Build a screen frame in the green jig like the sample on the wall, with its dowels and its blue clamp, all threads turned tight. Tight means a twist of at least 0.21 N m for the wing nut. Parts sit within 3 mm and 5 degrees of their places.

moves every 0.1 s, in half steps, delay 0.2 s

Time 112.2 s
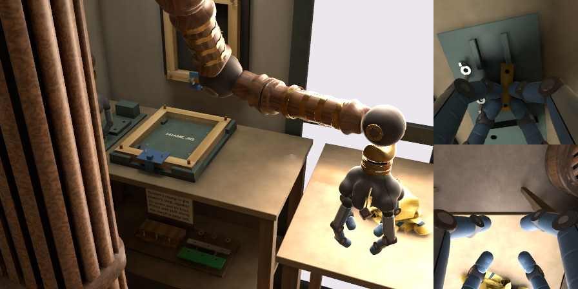C531 R580688459500600500463500593065t500458679i542500679m500542679r458500679e500618526 L390718623500600500402500480018t500520678i518498677m502482677r481502678e365641522

L499482498
L505460496500496500500
L515440493500488500500
L539432489500468500500
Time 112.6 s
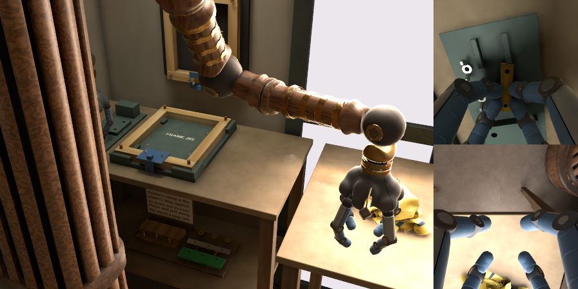C531 R580688460500600500463500593065t500458679i542500679m500542679r458500679e500618526 L390716623500600500402500480018t500519678i518498677m502482677r481502678e365641522

L563436480498448501500
L581454474497436499500
L591476474499430498500
L593490473500426500500
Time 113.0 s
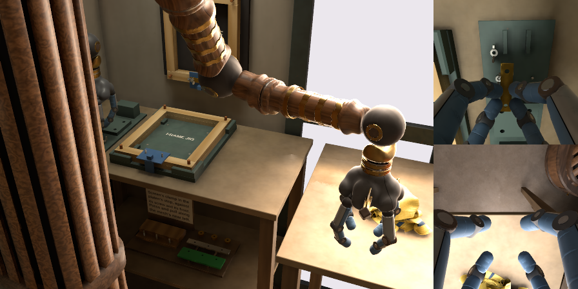C531 R580688459500600500463500593065t500458679i542500679m500542679r458500679e500618526 L401701620500600500412500453018t500519678i518498677m502482677r481502678e366641522

L591496472498426501500
L589500473497428499500
L589500473499428498500
L591504472499426498500
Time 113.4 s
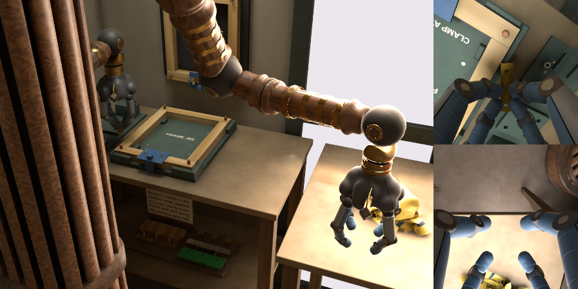C531 R580688459500600500463500593065t500458679i542500679m500542679r458500679e500618526 L421699614499600500451499413018t500519678i518498677m502482677r481502678e371641525

L591510472499426498500
L587524474500430500500
L582544473500432500500
L567546478501444497500
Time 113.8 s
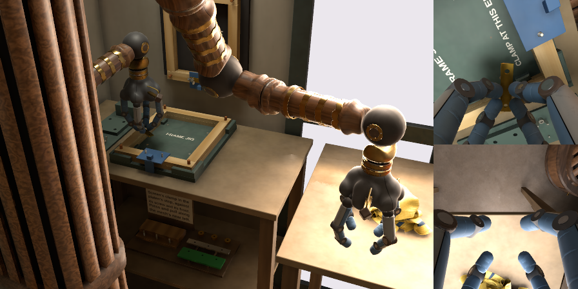C531 R580688459500600500463500593065t500458679i542500679m500542679r458500679e500618526 L439701609500600499498499400018t500519678i518498677m502482677r481502678e376641527

L544536485501464497500
L519528494499480498500
L504522498
L497518499
